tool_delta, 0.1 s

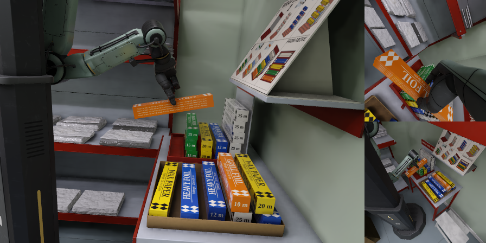R -26 167 970, 42 91 -5, -9 10 99, 24, tips 20 27 148, 19 86 150, 8 53 76, -14 51 68. Base. Camera 1210, 2 25 97, 100 -7 0

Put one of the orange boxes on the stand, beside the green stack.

R508529499494497472484t501516497i502484497m500500500r500500500 B500500500
